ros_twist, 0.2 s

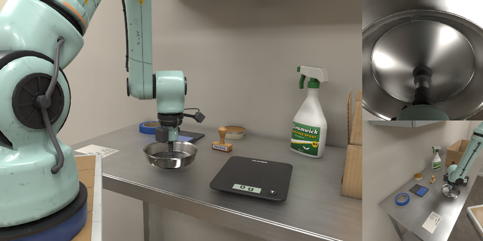R 548 265 28, 0 0 -100, 47 -88 0, 0. Camera 381 -487 321, 24 94 -24, 97 -25 0

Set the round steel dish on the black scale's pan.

twist: {linear: {x: 0.044, y: -0.032, z: 0.127}, angular: {x: 0.00, y: 0.00, z: 0.00}}
gripper: {position: 0.000}
